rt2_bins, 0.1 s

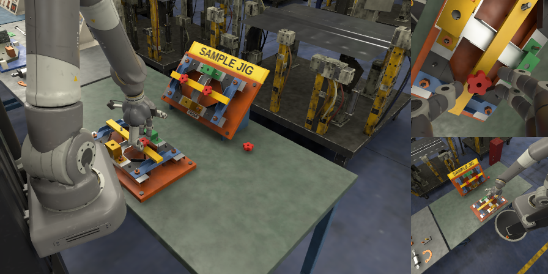R 307 291 123, 9 10 -99, 65 75 14, 50, tips 0 -38 176, 30 36 178, 0 35 178, -30 123 159. Base. Camera 105 -615 812, 35 72 -60, 90 -43 1

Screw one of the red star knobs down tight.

0 129 129 128 128 128 158 171 128 128 128 128 128 128 128 128 128 128 128 128 128 128 128
